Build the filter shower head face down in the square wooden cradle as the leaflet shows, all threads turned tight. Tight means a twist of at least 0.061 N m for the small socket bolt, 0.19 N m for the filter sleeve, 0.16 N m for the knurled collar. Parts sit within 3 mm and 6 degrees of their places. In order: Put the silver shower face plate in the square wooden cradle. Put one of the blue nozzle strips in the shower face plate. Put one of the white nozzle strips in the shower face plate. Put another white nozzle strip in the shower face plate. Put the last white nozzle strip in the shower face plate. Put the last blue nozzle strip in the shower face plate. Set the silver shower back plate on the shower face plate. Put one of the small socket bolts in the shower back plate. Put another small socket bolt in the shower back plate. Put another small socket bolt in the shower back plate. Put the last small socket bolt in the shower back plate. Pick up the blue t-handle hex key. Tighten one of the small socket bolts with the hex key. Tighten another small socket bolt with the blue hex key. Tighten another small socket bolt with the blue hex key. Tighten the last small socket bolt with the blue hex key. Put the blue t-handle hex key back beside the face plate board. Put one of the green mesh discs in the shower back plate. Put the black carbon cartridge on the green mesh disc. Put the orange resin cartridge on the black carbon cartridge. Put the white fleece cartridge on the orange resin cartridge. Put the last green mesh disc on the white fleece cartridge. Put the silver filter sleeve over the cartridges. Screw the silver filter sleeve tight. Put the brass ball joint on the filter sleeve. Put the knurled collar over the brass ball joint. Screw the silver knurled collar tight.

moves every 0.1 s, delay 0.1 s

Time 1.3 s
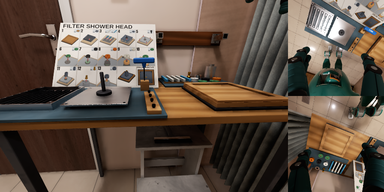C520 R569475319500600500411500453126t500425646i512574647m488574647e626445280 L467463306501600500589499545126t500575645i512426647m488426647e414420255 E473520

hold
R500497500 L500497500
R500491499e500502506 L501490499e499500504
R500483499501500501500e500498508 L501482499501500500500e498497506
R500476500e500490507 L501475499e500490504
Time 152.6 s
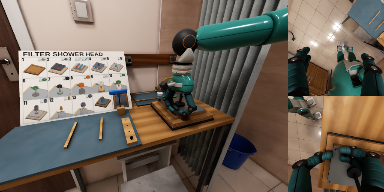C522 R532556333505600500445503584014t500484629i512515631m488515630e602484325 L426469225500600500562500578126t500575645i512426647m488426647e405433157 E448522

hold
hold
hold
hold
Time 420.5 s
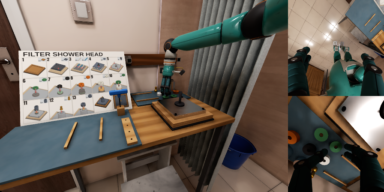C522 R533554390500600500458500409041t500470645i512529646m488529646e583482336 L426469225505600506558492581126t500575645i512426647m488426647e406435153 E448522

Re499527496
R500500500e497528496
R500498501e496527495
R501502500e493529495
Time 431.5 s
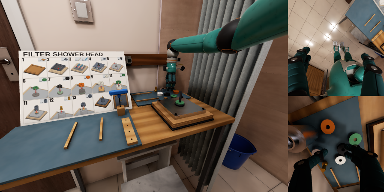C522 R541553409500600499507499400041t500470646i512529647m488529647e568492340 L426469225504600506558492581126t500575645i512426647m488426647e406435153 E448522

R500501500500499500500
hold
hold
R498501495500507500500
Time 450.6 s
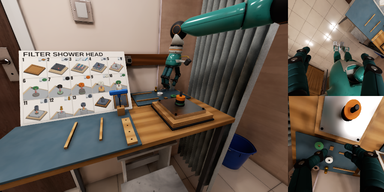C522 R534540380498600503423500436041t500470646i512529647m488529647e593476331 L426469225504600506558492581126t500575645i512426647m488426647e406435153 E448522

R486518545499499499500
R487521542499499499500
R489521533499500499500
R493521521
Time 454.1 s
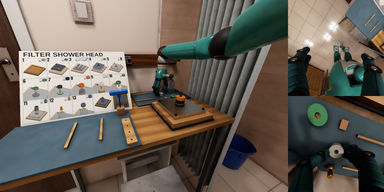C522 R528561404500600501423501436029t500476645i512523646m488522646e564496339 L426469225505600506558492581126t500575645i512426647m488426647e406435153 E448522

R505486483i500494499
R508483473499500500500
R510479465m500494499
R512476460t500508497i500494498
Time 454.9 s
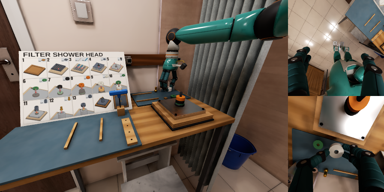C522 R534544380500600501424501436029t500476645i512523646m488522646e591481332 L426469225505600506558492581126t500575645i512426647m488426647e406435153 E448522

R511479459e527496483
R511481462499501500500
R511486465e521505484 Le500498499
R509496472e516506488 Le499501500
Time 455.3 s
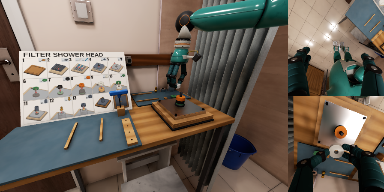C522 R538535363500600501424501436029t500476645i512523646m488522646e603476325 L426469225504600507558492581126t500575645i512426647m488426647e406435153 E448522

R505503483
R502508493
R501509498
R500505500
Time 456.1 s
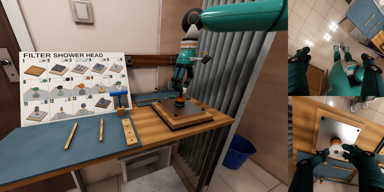C522 R541537354500600500423500436029t500476645i512523646m488522646e608479321 L426470225505600506558492581126t500575645i512426647m488426647e406435153 E448522

R500503500
R499505500
R500506500
R500506500
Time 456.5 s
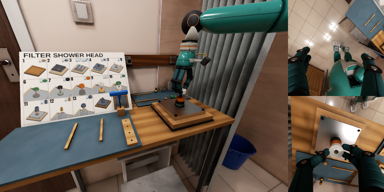C522 R541539354500600500423500436029t500476645i512523646m488522646e608480321 L426470225505600506558492581126t500575645i512426647m488426647e406435153 E448522

R500508500
R500510501
R500509501
R500507500
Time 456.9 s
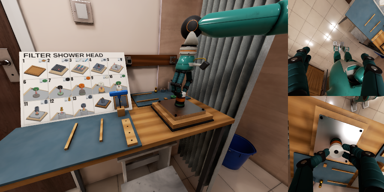C522 R541543354500600500423500436029t500476645i512523646m488522646e607481321 L426470225505600506558492581126t500575645i512426647m488426647e406435153 E448522

hold
hold
hold
Rt500504499i500497499m500497499
Rt500501500i500499500m500499500
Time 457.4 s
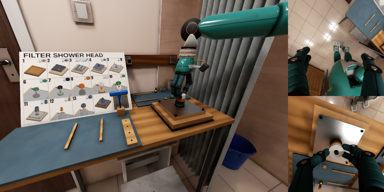C522 R541544354500600500423500436029t500476645i512523646m488522646e607481321 L426470225505600506558492581126t500575645i512426647m488426647e406435153 E448522

Rt500499500i500502500m500502500
Rt500497500i500503500m500503500
Rt500496500i500504500m500504500
Rt500496500i500504500m500504500
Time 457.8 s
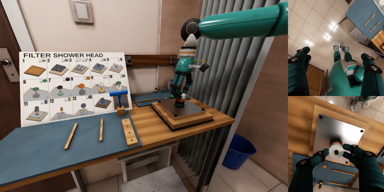C522 R541544354500600500423500436034t500474645i512526646m488524646e607481321 L426470225505600506558492581126t500575645i512426647m488426647e406435153 E448522

Ri500502500
Ri500501500m500502500
Rt500499500i500501500m500502500
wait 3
R500490500
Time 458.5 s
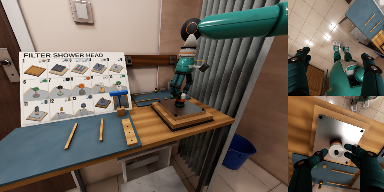C522 R541544354500600500423500436041t500470646i512529646m488529647e607481321 L426470225505600506558492581126t500575645i512426647m488426647e406435153 E448522

R500481503
R503479516
R505484531
R506498542
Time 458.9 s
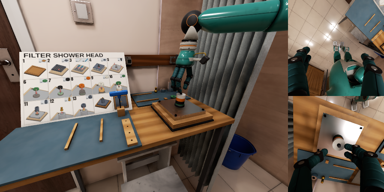C522 R541537359500600500423500436041t500470646i512529646m488529647e607479322 L426470225505600506558492581126t500575645i512426647m488426647e406435153 E448522

R507512547e483487514
R508520549e480493515 Le497503501
R507523548e478508515 Le498502501
R506524545501500501500
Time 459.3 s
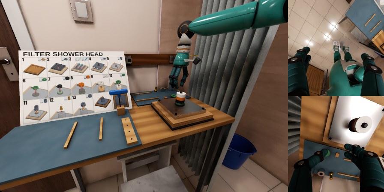C522 R545540379501600499423500436041t500470646i512529646m488529647e599474327 L426469225505600506558492581126t500575645i512426647m488426647e405435153 E448522

R505527538
R503527526
R501522515
R500514506
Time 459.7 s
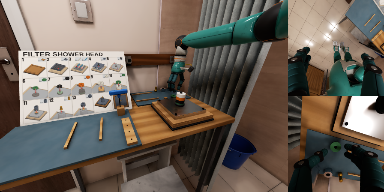C522 R547551393500600499423499436041t500470646i512529646m488529647e590484332 L426469225504600506558492581126t500575645i512426647m488426647e405435153 E448522

hold
hold
hold
R499504501
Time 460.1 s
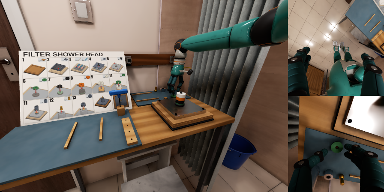C522 R547553394500600500423500436041t500470646i512529646m488529647e589487333 L426469225504600506558492581126t500575645i512426647m488426647e405435153 E448522

R498508501501499500500
R498509501
R499509500
R499508500
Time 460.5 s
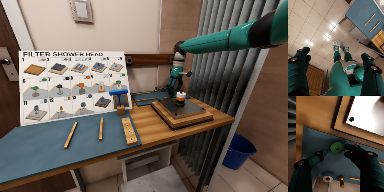C522 R547556394500600501424501435041t500470646i512529646m488529647e588488333 L426469225505600506558492581126t500575645i512426647m488426647e405435153 E448522

R500508500
R500507500
R500507500
R500505500
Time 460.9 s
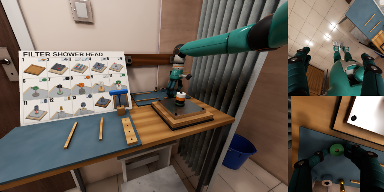C522 R547560394500600501424500435041t500470646i512529646m488529647e588490333 L426469225505600506558492581126t500575645i512426647m488426647e405435153 E448522

hold
hold
Rt500504500i500496500m500496500
Rt500505500i500495500m500495500
Rt500505500i500495500m500495500
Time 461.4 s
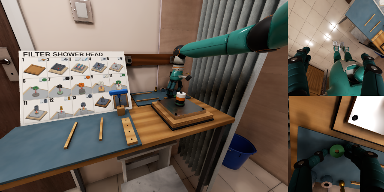C522 R547561394500600501424500435040t500471646i512528646m488528647e588491333 L426469225505600506558492581126t500575645i512426647m488426647e405435153 E448522

Rt500505500i500495500m500495500
Rt500505500i500495500m500495500
Rt500500499i500501500m500499500
Rt500504498i500498499m500498499
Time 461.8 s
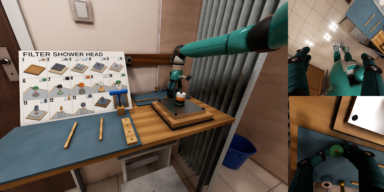C522 R547561394500600501424500435030t500476646i512524647m488523647e588491333 L426469225505600506558492581126t500575645i512426647m488426647e405435153 E448522

Rt500507498i500495499m500496499
Rt500508498i500494498m500495498
Rt500506499i500495499
Rm500495499
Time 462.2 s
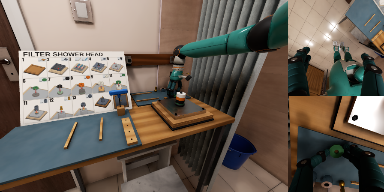C522 R547561394500600501424501435029t500477645i512523646m488523646e588491333 L426469225505600506558492581126t500575645i512426647m488426647e405435153 E448522

hold
hold
R500495500t500507498i500495499
R500488500
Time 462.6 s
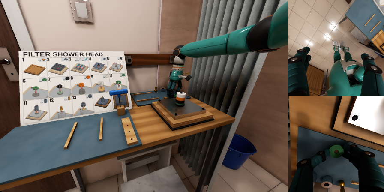C522 R547561394500600501424500435029t500476645i512523647m488523647e588491333 L426469225505600506558492581126t500575645i512426647m488426647e405435153 E448522

R500482498
R500478494i500494498
R498473483m500495498
R497469473
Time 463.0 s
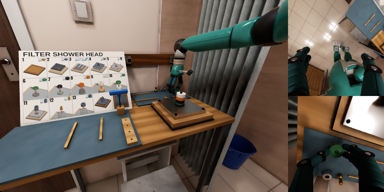C522 R546552392500600501424501435029t500477645i512523646m488523647e590487332 L426469225505600506558492581126t500575645i512426647m488426647e405435153 E448522

R496469462499500500500t500508498m500494499
R495472454i500494499m500494499e523479485 Le499500500
R494476451e523495484 Le499500500
R495480451e521504484 Le499500500
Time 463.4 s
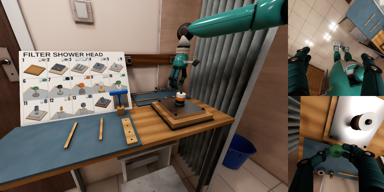C522 R544540375500600501424501435029t500477645i512523646m488523647e599475327 L426469225505600506558492581126t500575645i512426647m488426647e405436153 E448522

R495486454e517508487
R496492460
R496500472
R499510484499501499500
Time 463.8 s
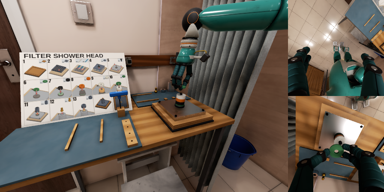C522 R541536357500600501424500435029t500477645i512523647m488523647e607479321 L426471225504600507558492581126t500575645i512426647m488426647e406436153 E448522

R498509495
R499507499
R500504500
hold
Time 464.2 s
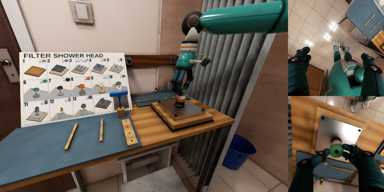C522 R541539354500600501423501436029t500477645i512523647m488523647e608480321 L426471225505600506558492581126t500575645i512426647m488426647e406436153 E448522

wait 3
R500501500
R500503500
R500505500
R500506500
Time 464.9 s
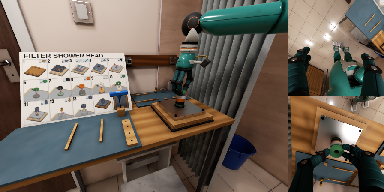C522 R541540354500600501423501436029t500477645i512523647m488523647e608480321 L426471225505600506558492581126t500575645i512426647m488426647e406436153 E448522

R499506500
hold
R500501500
hold
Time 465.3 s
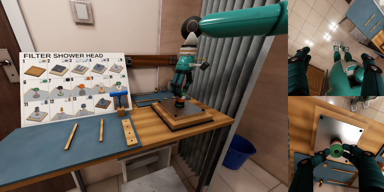C522 R541542354500600501423501436029t500477645i512523647m488523647e608481321 L426471225505600506558492581126t500575645i512426647m488426647e406436153 E448522

hold
Rt500504499i500496499m500497499
Rt500499500i500499500m500500501
Rt500498500i500502500m500502500
Rt500498500i500503500m500503500
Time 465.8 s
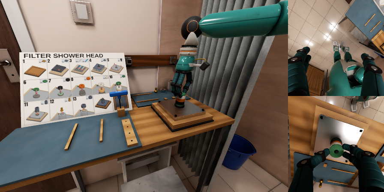C522 R541542354500600501423501436031t500476646i512524647m488524647e608481321 L426471225505600506558492581126t500575645i512426647m488426647e406436153 E448522

Rt500497500i500504500m500504500
Rt500495500i500505500m500505500
Rt500496500i500503500m500503500
hold
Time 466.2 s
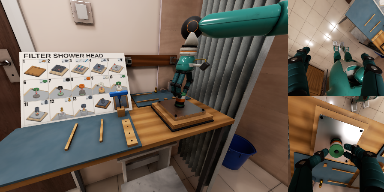C522 R541542354500600501423501436039t500471646i512528647m488528647e608481321 L426471225505600506558492581126t500575645i512426647m488426647e406436153 E448522

hold
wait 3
R500491500
R501482503t500496500i500503500m500504500
R503481514504504502500t500490500i500510500m500510500
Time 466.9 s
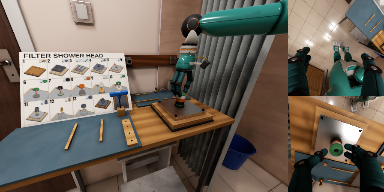C522 R541540354500600501423500436042t500470646i512529647m488529647e608481321 L426471225505600506558492581126t500575645i512426647m488426647e406436153 E448522

R504486527508507504500
R506495539510509505500
R506502547510509504500
R506506550509509504500
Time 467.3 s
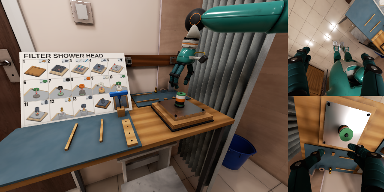C522 R543536368495599512417503444060t500461646i512538647m488538647e608481320 L426471225505600506558492581126t500575645i512426647m488426647e406436153 E448522

R506508550510509505500
R506510549511510505500e494504505
R506510549511510505500e492505506
R506509550512510505500e491507507
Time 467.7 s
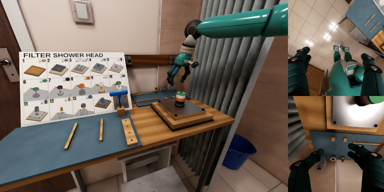C522 R545538389492596527410504457061t500460646i512539647m488538647e606481322 L426470225505600506558492581126t500575645i512426647m488426647e406435153 E448522

R505507550512510506500e490510507 Le501495498
R506512549511510505500
R504508549512510506500
R505511544511509505500
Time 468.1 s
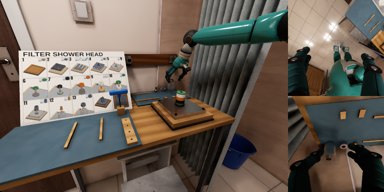C522 R548541411489590543404503471061t500460646i512539647m488538647e600485326 L426469225504600507559492581126t500575645i512426647m488426647e406435153 E448522

R504508539510508504500
R503506530507506503500
R502505521505504502500
R500502511503503501500
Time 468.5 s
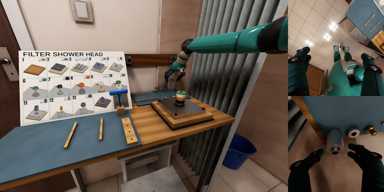C522 R550544426489583554402500481061t500460646i512539647m488538647e594492329 L426469225504600506558492581126t500575645i512426647m488426647e406435153 E448522

hold
R500500501501500500500
hold
hold
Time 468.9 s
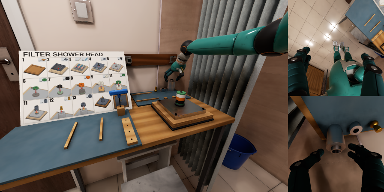C522 R550545428490582556402500483061t500460646i512539647m488538647e592494330 L426469225504600506558492581126t500575645i512426647m488426647e406435153 E448522

R501504499500500498500
R501509498500500497500
R501511499
R500510500
